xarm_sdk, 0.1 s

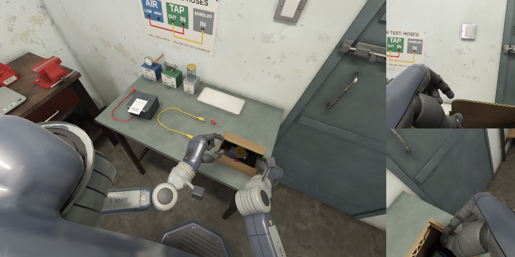R 457 -77 108, 74 42 -53, 35 -91 -23, 0, tips 16 38 125, 16 54 126, 6 45 64, -10 43 57, -22 41 52. L 390 75 207, 71 -54 -45, -69 -41 -59, 16, tips 15 -25 124, 15 -68 126, 7 -44 74, -10 -40 66, -22 -39 59. Base. Head 26 55. Camera 96 32 706, 52 25 -82, 44 -90 0
right.set_servo_cartesian([457.3, -76.8, 108.1, -156.5, -54.7, 1.4])
right.set_gripper_position(0)
right.move_thumb(16.3, 37.5, 124.5)
right.move_index(16.3, 53.5, 126.0)
right.move_middle(6.4, 44.7, 63.7)
right.move_ring(-9.8, 42.8, 57.2)
right.move_little(-21.5, 41.1, 51.6)
left.set_servo_cartesian([389.9, 74.6, 206.8, -127.1, -42.0, -100.6])
left.set_gripper_position(138)
left.move_thumb(14.7, -25.3, 124.4)
left.move_index(14.9, -68.1, 125.5)
left.move_middle(6.6, -43.9, 73.9)
left.move_ring(-9.9, -40.3, 66.2)
left.move_little(-21.6, -38.8, 59.3)
base.move(0.0, 0.0, 0.0)
head.move(25.9, 54.9)

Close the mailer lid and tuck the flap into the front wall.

right.set_servo_cartesian([457.3, -76.1, 105.8, -156.4, -54.3, 1.6])
right.move_thumb(17.4, 46.5, 121.7)
right.move_index(17.4, 46.1, 123.6)
right.move_middle(6.5, 44.7, 63.8)
right.move_ring(-9.9, 42.9, 57.2)
right.move_little(-21.2, 41.0, 51.5)
left.set_servo_cartesian([389.2, 55.1, 214.5, -122.4, -34.9, -108.6])
left.set_gripper_position(148)
left.move_thumb(14.8, -24.9, 124.5)
left.move_index(14.5, -68.6, 125.6)
left.move_middle(6.6, -44.2, 73.3)
left.move_ring(-10.0, -40.6, 66.0)
left.move_little(-21.4, -38.7, 59.3)
base.move(0.0, 0.2, 0.0)
